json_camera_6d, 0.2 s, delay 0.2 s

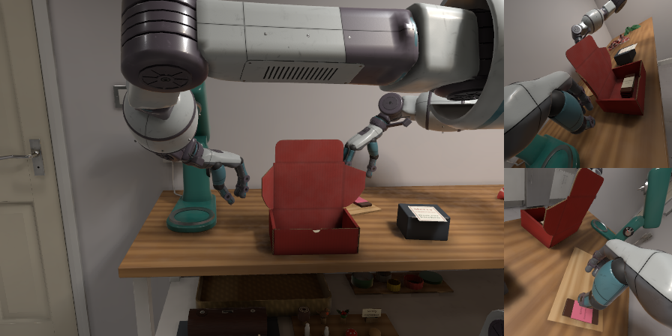R 370 18 1359, -1 97 25, -98 5 -21, 54, tips 21 21 153, 30 96 155, 6 95 155. L -47 75 1100, 24 86 44, -72 46 -52, 15, tips 21 -40 154, 30 -76 154, 6 -76 154. Base. Camera 506, -1 -97 -26
{"right": {"position": [0.370, 0.018, 1.359], "rotation": [0.220, 0.246, -0.944, -0.976, 0.050, -0.214], "gripper": 0.054, "thumb": [0.021, 0.021, 0.153], "index": [0.030, 0.096, 0.155], "middle": [0.006, 0.095, 0.155]}, "left": {"position": [-0.047, 0.075, 1.100], "rotation": [0.650, 0.192, -0.735, -0.720, 0.464, -0.516], "gripper": 0.015, "thumb": [0.021, -0.040, 0.154], "index": [0.030, -0.076, 0.154], "middle": [0.006, -0.076, 0.154]}, "base": [0.000, 0.000, 0.000]}

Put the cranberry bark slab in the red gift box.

{"right": {"position": [0.388, 0.037, 1.424], "rotation": [0.328, 0.242, -0.913, -0.945, 0.081, -0.318], "gripper": 0.054, "thumb": [0.022, 0.020, 0.153], "index": [0.030, 0.095, 0.154], "middle": [0.006, 0.096, 0.155]}, "left": {"position": [-0.047, 0.075, 1.100], "rotation": [0.650, 0.192, -0.735, -0.720, 0.466, -0.515], "gripper": 0.016, "thumb": [0.022, -0.039, 0.153], "index": [0.030, -0.076, 0.155], "middle": [0.006, -0.076, 0.154]}, "base": [0.000, 0.000, 0.000]}
